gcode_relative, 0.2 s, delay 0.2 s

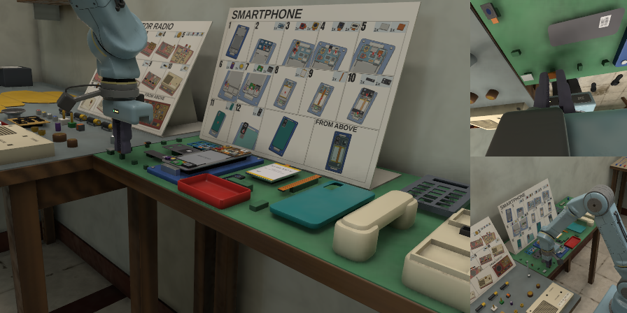R 482 53 26, 0 0 -100, 0 -100 0, 11. Camera 104 -597 222, 70 66 -28, 69 -72 4

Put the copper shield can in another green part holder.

G91 G1 X0.0 Y0.1 Z-0.6 A0.0 B0.0 C0.0 S7.6
